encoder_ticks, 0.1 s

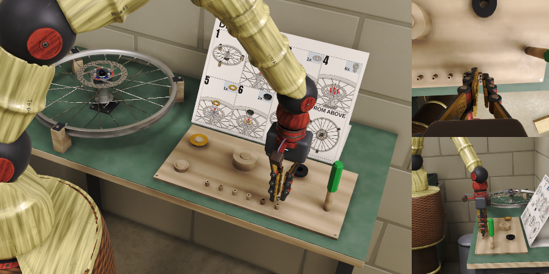R joints 60 27 34 84 0 35 -41, 332 -512 52, 0 0 -100, -32 -95 0, 7. Torso joints 251. Base. Camera -619 -385 969, 78 4 -63, 9 -99 4
2726,2357,2430,3005,2049,2445,1579,7,251,0,0,2048

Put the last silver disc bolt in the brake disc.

2725,2353,2426,3006,2049,2453,1580,0,251,0,0,2048
